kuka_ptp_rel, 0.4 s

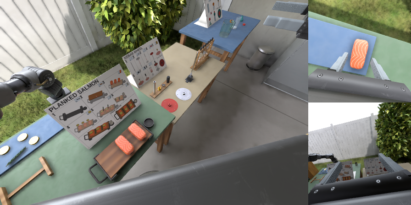R joints 7 66 51 121 -65 22 -90, 448 -442 583, 76 64 -7, 64 -77 3, 110. L joints 78 30 -107 51 -58 -9 -27, 674 416 81, 23 19 -96, 63 -77 0, 68. Torso joints 901. Base. Camera 121 -16 726, 56 -13 -82, -22 -98 0

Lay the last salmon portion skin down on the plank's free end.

R: PTP_REL {A1 0.03, A2 0.05, A3 -0.19, A4 -0.10, A5 0.10, A6 -0.04, A7 -0.07}
L: PTP_REL {A1 -1.95, A2 -2.03, A3 -0.66, A4 -5.06, A5 2.16, A6 1.62, A7 -2.02}
L: GRIP(65.2)
